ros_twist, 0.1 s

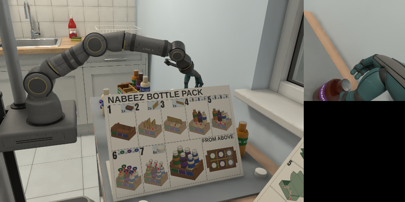R 685 -52 159, 0 0 -100, 97 26 0, 40, tips 13 13 105, 18 66 105, 3 65 105. Base. Camera 219 -988 540, 26 88 -39, 96 -28 2

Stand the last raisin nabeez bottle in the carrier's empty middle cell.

twist: {linear: {x: 0.000, y: 0.003, z: -0.070}, angular: {x: 0.00, y: 0.00, z: 0.00}}
gripper: {position: 0.031}
thumb: {thumb_x: 0.000, thumb_y: 0.000, thumb_z: 0.000}
index: {index_x: 0.000, index_y: 0.000, index_z: 0.000}
middle: {middle_x: 0.000, middle_y: -0.011, middle_z: 0.000}
cmd_vel: {linear: {x: 0.000, y: 0.000}, angular: {z: 0.00}}
